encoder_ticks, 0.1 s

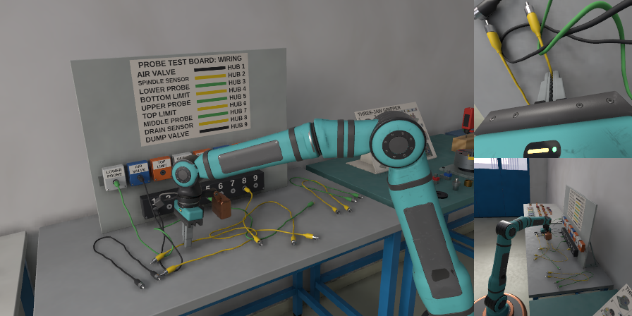R joints -24 14 92 6 69 133, 739 323 27, 5 13 -99, 94 -35 0, 3. Base. Camera 12 948 582, 61 -74 -30, -78 -62 -5
1777,2205,3092,2117,2831,3557,3,0,0,2048

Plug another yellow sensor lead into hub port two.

1796,2179,3108,2118,2844,3539,0,0,0,2048
